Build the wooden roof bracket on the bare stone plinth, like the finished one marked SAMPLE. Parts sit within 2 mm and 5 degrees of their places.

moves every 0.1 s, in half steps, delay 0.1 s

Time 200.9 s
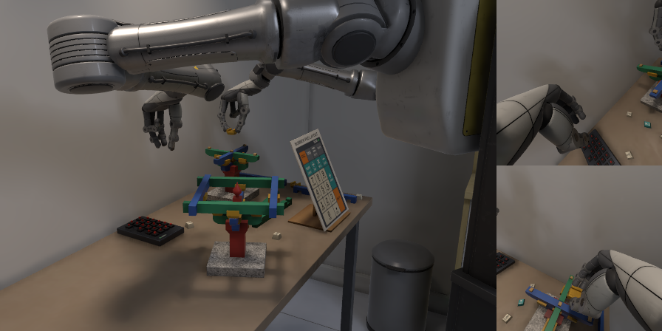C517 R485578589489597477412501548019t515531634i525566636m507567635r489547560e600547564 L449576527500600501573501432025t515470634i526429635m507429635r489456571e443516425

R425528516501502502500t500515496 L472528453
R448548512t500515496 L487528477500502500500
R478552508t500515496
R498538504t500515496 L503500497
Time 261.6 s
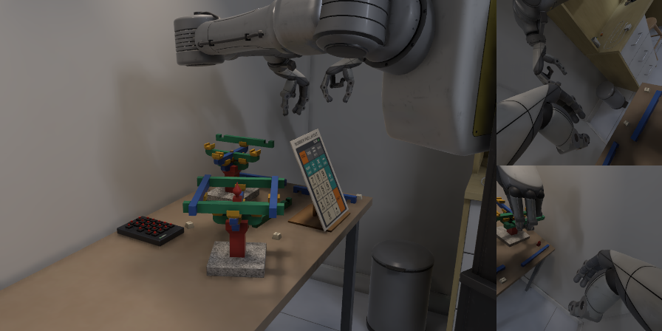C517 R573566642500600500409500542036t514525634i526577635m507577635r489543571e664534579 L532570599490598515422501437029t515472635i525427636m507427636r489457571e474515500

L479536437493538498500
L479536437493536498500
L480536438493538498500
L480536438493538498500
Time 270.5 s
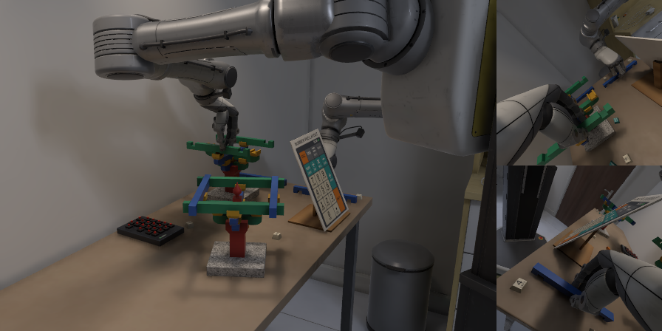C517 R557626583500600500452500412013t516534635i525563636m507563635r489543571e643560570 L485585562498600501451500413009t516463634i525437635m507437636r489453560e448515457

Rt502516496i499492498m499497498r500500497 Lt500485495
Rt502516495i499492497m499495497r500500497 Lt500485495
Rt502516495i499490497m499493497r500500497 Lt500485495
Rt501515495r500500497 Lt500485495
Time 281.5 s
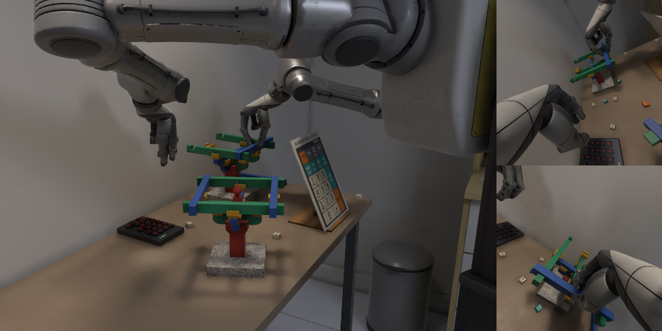C517 R505587573500600501413499550010t516537635i525562636m507563635r489547560e613560564 L452582519500600500493500400025t515470634i525429635m507429635r489457571e446501411

R502490499502500496500t500516495
R503494497502500499500t500516495
R504498499t500515495
R504500499498500501500t500515495
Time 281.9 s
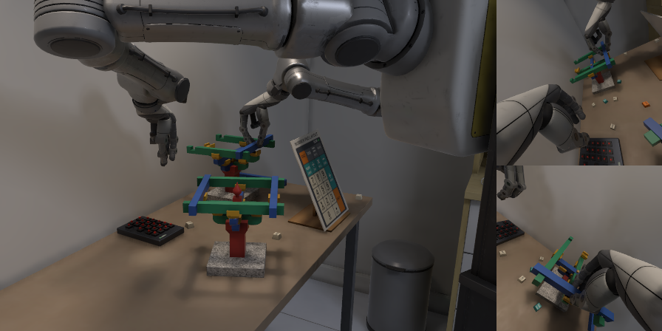C517 R505586573502600502413500549009t516537635i525562636m507563635r489547560e612559565 L452582519500600500493500400025t515470634i525429635m507429635r489457571e446501411

R503500500497500503500t500515495
R503502500t500515495
R503500500497500503500t500515495
R503500500t500515495
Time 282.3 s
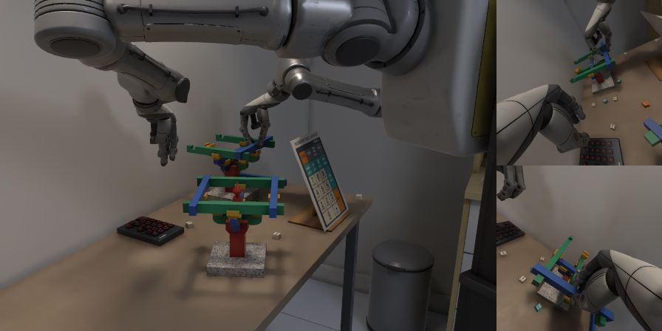C517 R505586573500600500413500549009t516537635i525562636m507563635r489547560e613559565 L452582519500600500493500400025t515470634i525429635m507429635r489457571e446501411

R504500499498502501500t500515495
R504500499498500501500t500515495e500494503
Rt500515495
R502498499t500515495
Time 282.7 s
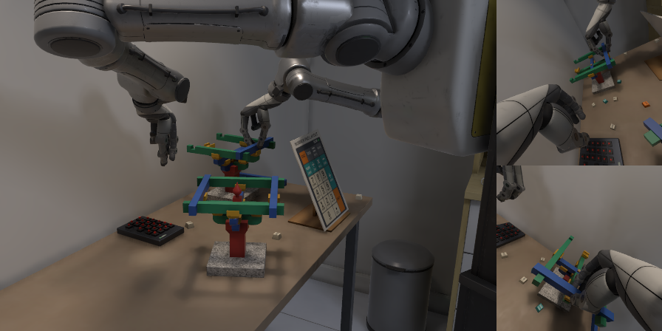C517 R505587573500600499413500549009t516537635i525562636m507563635r489547560e613559565 L452582519500600500493500400025t515470634i525429635m507429635r489457571e446501411

Rt500515495
Rt500515495
Rt499515495
R504498499t499515495
R506500498t499515495
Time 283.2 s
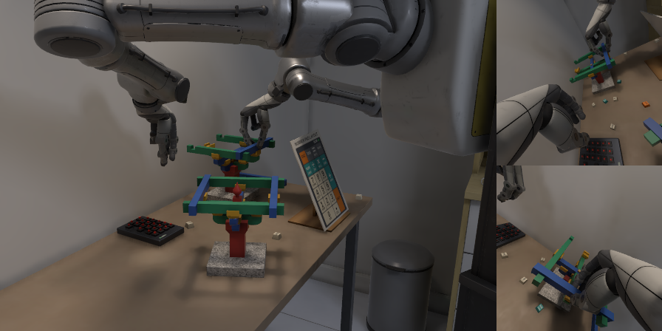C517 R505587573500600499413500549009t516537635i525562636m507563635r489547560e614559565 L452582519500600500493500400025t515470634i525429635m507429635r489457571e446501411

R504502499t499515495
R502504499t499515495
Rt499515495
R502500499t499515495
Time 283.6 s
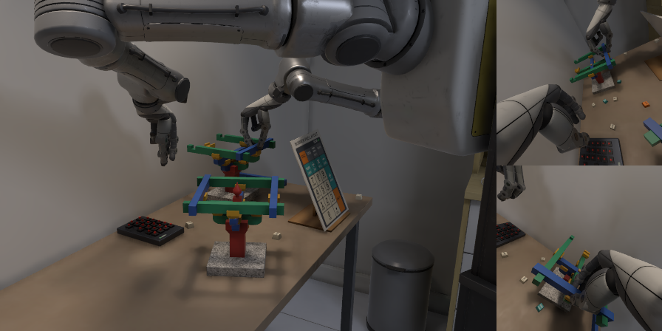C517 R505588573500600499413500549009t516537635i525562636m507563635r489547560e614559565 L452582519500600500493500400025t515470634i525429635m507429635r489457571e446501411

R503500500498498501500t499515495
R506500501498496501500t499515495
R506498501t499515495
Rt499515495
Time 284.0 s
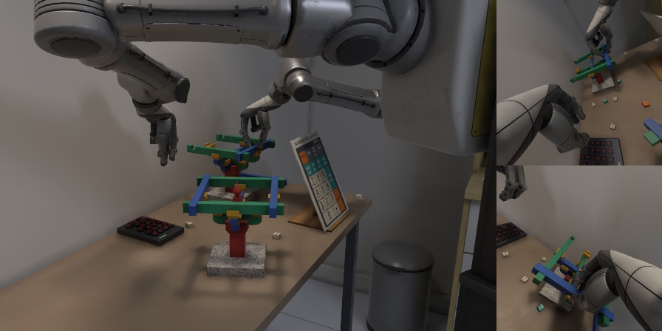C517 R505588573499600498412500548009t516537635i525562636m507563635r489547560e614559565 L452582519500600500493500400025t515470634i525429635m507429635r489457571e446501411

Rt499515495
Rt499515495
Rt499515495
Rt499514496
Rt499507498i500495498m500498499
Rt500499500i500501500m500501500
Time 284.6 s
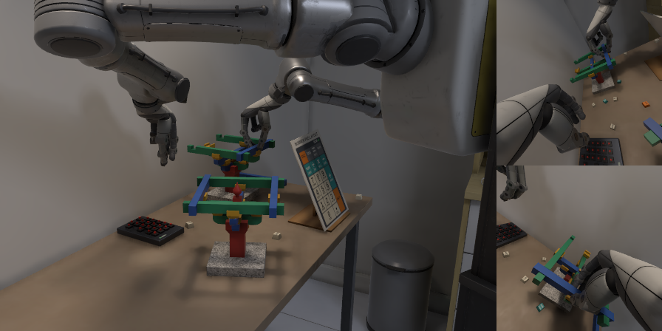C517 R505588573499600498412500548010t516537635i525562636m507563635r489547560e614559565 L452582519500600500493500400025t515470634i525429635m507429635r489457571e446501411

hold
Rm500501500
Rt500499500i500501500m500501500
Ri500502500m500502500
Rt499495500i500506500m500505500r500499501
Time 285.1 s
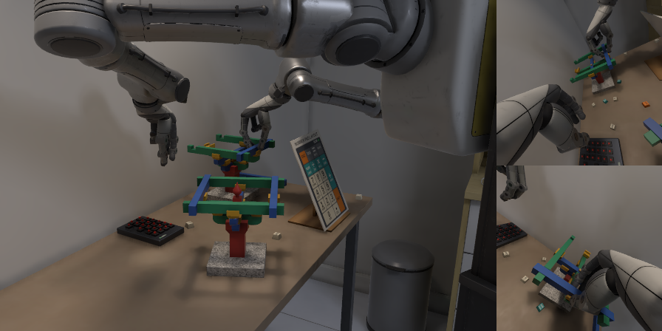C517 R505588573499600498412500548014t516535635i525564636m507565635r489547560e614559565 L452582519500600500493500400025t515470634i525429635m507429635r489457571e446501411

Rt499494500i500508500m500507500r500498505
Rt499496500i500506500m500505500r500499506
Rr500499506
Rr500499506
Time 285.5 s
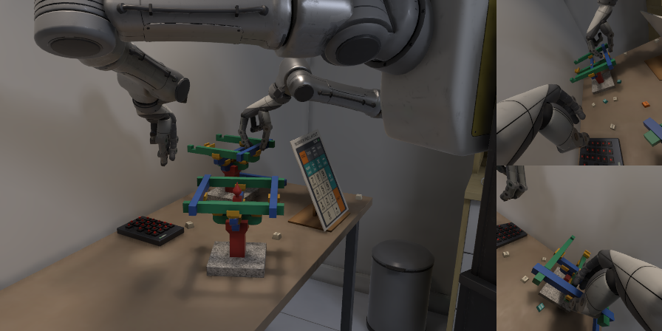C517 R505588573499600498412500548026t515530635i525572636m507571635r489545565e614559565 L452582519500600500493500400025t515470634i525429635m507429635r489457571e446501411

hold
R503482500i500499499r500499503
R503458500
R502436499
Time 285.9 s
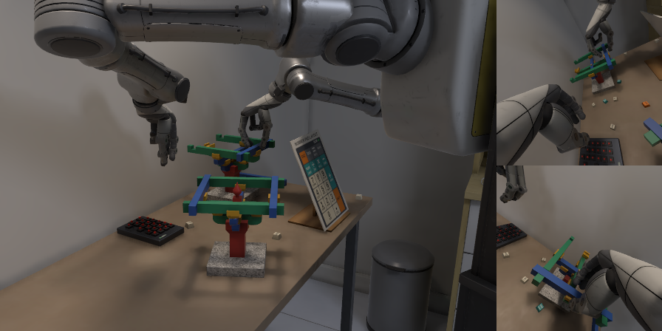C517 R505584573499600498412500548026t515529635i525571635m507571635r489544571e614558566 L452582519500600500493500400025t515470634i525429635m507429635r489457571e446501411

R503424497
R503430497
R503450500
R503474500
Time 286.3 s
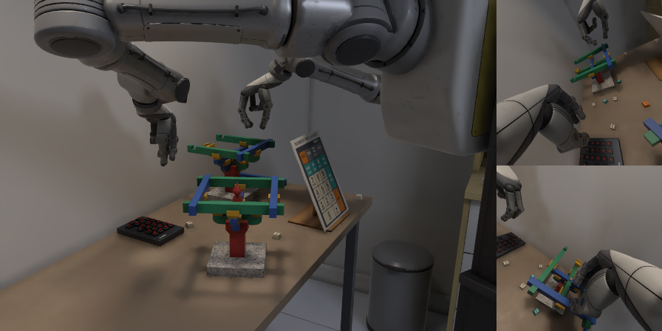C517 R505571573499600498412500548026t515530635i525571635m507571635r489544571e611552569 L452582519500600500493500400025t515470634i525429635m507429635r489457571e446501411

R503490500
hold
hold
hold
B501498504
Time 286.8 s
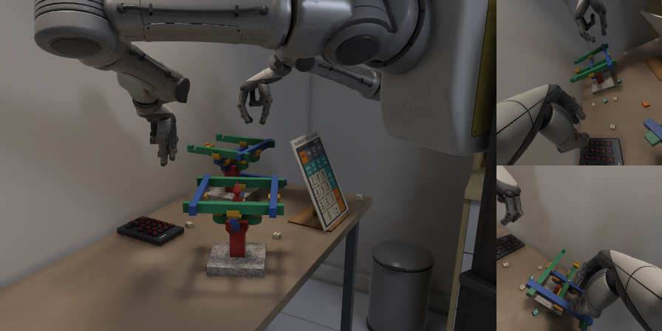C517 R505570573499600498412500548026t515530635i525571635m507571635r489544571e611551569 L452582519500600500493500400025t515470634i525429635m507429635r489457571e446501411

B502494516
B504488533
B507482547
B509478558
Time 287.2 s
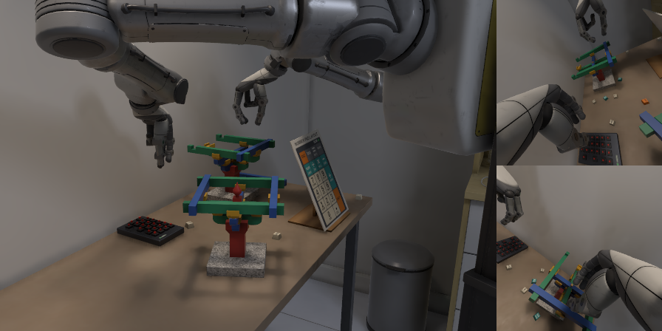C517 R498570569499600498409500541026t515530635i525571635m507571635r489544571e603551573 L449582512500600500500500400025t515470634i525429635m507429635r489457571e452501401

B510476566
B510475570
B510475568
B509477563
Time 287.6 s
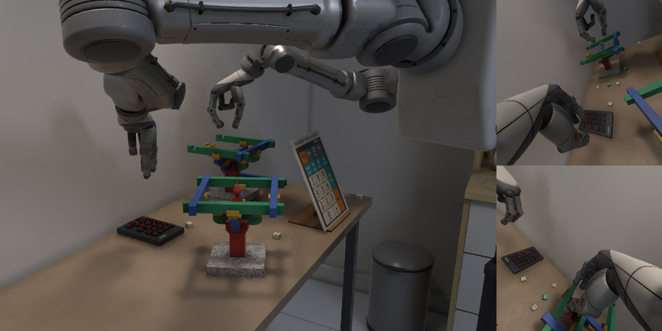C517 R484570558500600498403500525026t515530635i525571635m507571635r489544571e588551579 L445582493500600500517500402025t515470634i525429635m507429635r489457571e465501386

B508480554
B506485541
B503490526
B501496511
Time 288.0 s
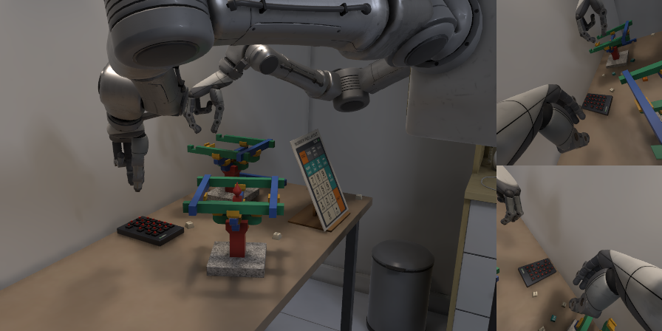C517 R471570544500600498400500508026t515530635i525571635m507571635r489544571e569551582 L445582473500600500534500406025t515470634i525429635m507429635r489457571e483501371

hold
hold
hold
hold
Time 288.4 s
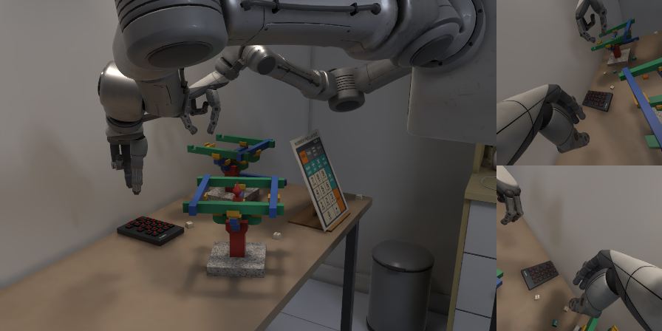C517 R471570542500600498400500507026t515530635i525571635m507571635r489544571e569551582 L445582472500600500535500406025t515470634i525429635m507429635r489457571e484501370

R507496505t500501499
R515480518500492500500t500498499i500503500m500502500
R525470539500484500500
R539480563500476500500m500502500
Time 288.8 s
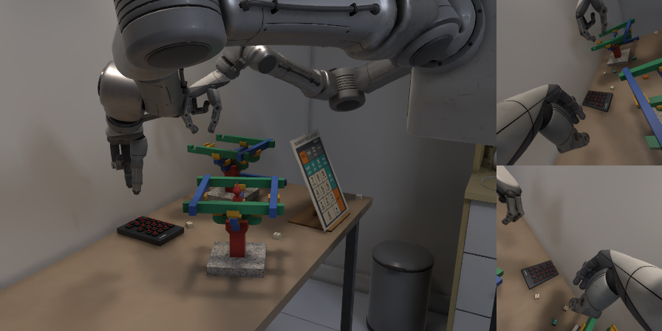C517 R472568544500600498400500505026t515530634i525571635m507572635r489544571e570550584 L445582472500600500535500406025t515470634i525429635m507429635r489457571e484501371

R550502583500468500500
R554516588500464500500
R553522586500464500500
R550524583500464500500
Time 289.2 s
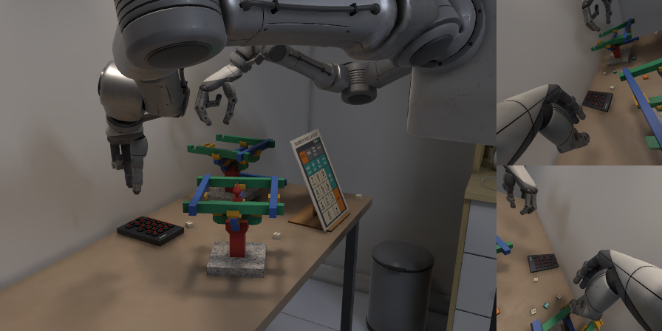C517 R483568562500600499402500480030t515528634i525574635m507574635r489544571e587547599 L445582472500600500535500406025t515470634i525429635m507429635r489457571e484501370

R548522580500464500500
R545522577500464500500
R547522575500464500500
R548524577500464500500
